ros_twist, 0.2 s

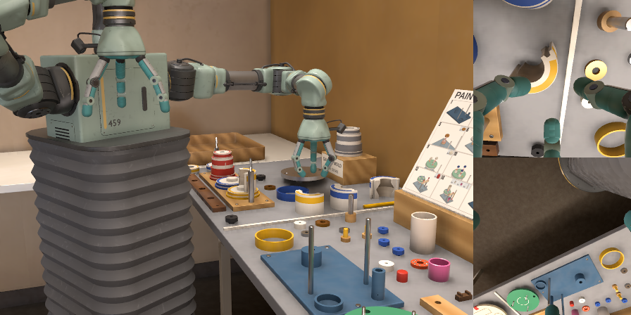R 342 -171 370, 0 0 -100, 0 100 0, 142, tips 0 -82 147, 71 41 147, -71 41 147. L 381 416 131, 0 0 -100, 100 8 0, 49, tips 0 32 146, 28 -16 147, -28 -16 147. Base. Camera 1171 -740 473, -67 71 -21, 73 68 -2

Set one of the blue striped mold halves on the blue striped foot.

right_twist: {linear: {x: -0.002, y: 0.001, z: 0.001}, angular: {x: 0.00, y: 0.00, z: 0.00}}
right_gripper: {position: 0.142}
right_thumb: {thumb_x: 0.000, thumb_y: 0.000, thumb_z: 0.000}
right_index: {index_x: 0.000, index_y: 0.000, index_z: 0.000}
right_middle: {middle_x: 0.000, middle_y: 0.000, middle_z: 0.000}
left_twist: {linear: {x: 0.013, y: 0.082, z: -0.013}, angular: {x: 0.06, y: -0.01, z: 0.37}}
left_gripper: {position: 0.049}
left_thumb: {thumb_x: 0.000, thumb_y: 0.000, thumb_z: 0.000}
left_index: {index_x: 0.000, index_y: 0.000, index_z: 0.000}
left_middle: {middle_x: 0.000, middle_y: 0.000, middle_z: 0.000}
cmd_vel: {linear: {x: 0.000, y: 0.000}, angular: {z: 0.00}}
